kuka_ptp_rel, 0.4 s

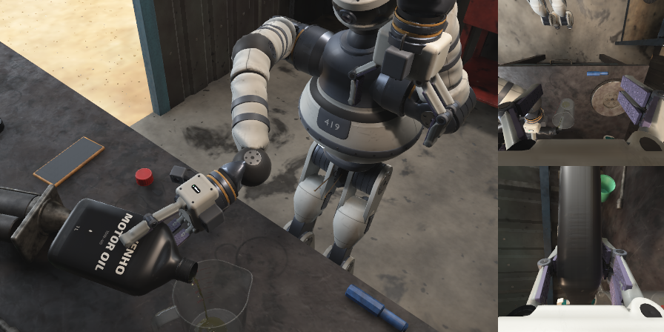R joints 125 -19 37 49 -118 -52 11, 677 18 189, 97 -18 -15, -17 -5 -98, 57. L joints 169 -15 -36 57 25 -115 -21, 332 235 346, 0 0 -100, 0 100 0, 120. Torso joints 443. Camera 886 434 793, -53 -47 -70, -66 75 -1

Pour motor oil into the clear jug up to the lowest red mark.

R: PTP_REL {A1 0.13, A2 -0.45, A3 -0.57, A4 -0.25, A5 -0.17, A6 -0.26, A7 -0.93}
R: GRIP(47.5)
